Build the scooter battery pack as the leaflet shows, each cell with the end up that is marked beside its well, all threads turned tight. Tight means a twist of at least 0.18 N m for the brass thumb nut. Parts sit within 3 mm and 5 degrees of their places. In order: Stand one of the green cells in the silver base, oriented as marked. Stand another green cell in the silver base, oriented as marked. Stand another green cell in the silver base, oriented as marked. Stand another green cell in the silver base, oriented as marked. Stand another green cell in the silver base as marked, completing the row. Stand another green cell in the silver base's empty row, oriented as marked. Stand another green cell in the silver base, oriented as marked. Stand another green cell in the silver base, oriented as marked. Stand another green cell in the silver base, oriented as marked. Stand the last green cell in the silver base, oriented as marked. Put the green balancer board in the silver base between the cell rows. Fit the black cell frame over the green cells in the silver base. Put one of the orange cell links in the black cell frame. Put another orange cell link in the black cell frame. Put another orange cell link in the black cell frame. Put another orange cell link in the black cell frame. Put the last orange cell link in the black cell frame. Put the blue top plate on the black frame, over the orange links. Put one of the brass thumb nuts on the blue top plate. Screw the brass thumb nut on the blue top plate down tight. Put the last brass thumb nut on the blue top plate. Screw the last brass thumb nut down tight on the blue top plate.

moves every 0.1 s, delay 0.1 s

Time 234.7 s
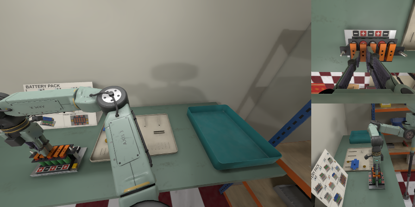C536 R375611316500600500599500511016e465554324

hold
hold
R500493500
R501481501
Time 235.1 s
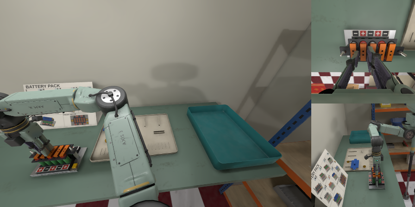C536 R375611316501600500599499511022e464554324

R509476508500493501500
R524481520500483501500
R536493531500475500500
R542502537500470499500
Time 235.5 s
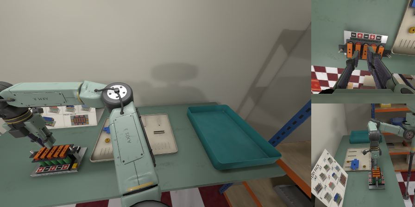C536 R381603321499600501596501527022e469551325

R542507536500469499500
R543509537500469500500
R544509538499469500500
R544509538500469499500
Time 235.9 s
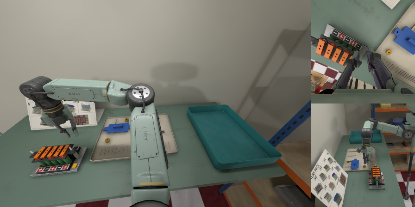C536 R399606337499600500576501566022e487554331

R543509537500468499500
R542508536500469499500
R542508537500469500500
R543509537500469500500
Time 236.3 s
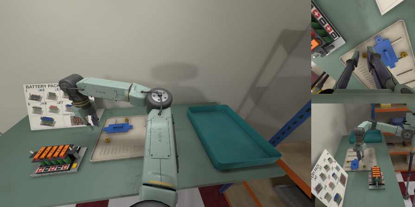C536 R417610352500600500539500592022e503560333

R544509538501469499500
R543509537501469499500
R533512529500475500500
R518518515500486500500
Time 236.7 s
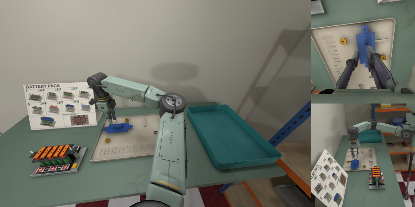C536 R435613368500600500496500600022e516565332

R507518506
R501510501
hold
hold
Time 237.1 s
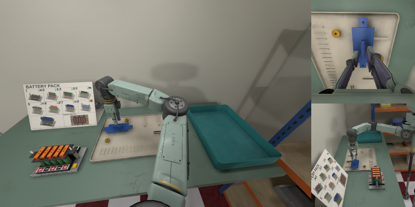C536 R438619370500600500488500599022e519568332

hold
R500509500500500500506
R500517500
R500522500
R500521499
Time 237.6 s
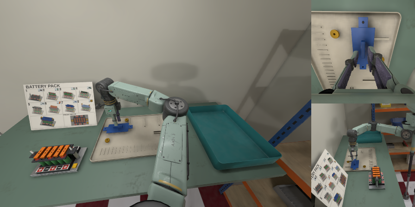C536 R437622370500600500488500599027e519570332

R500518499
R500511500
R500506500
hold
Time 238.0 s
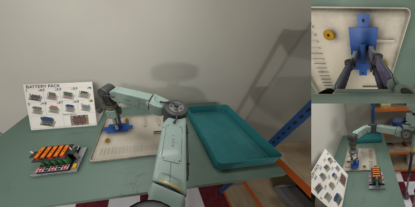C536 R437629370500600500489500599028e520573333

hold
R500500500
R500500500500500500472
hold
hold
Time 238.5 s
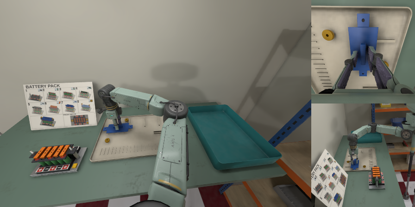C536 R437630370500600500489500599025e520574333

hold
hold
hold
hold
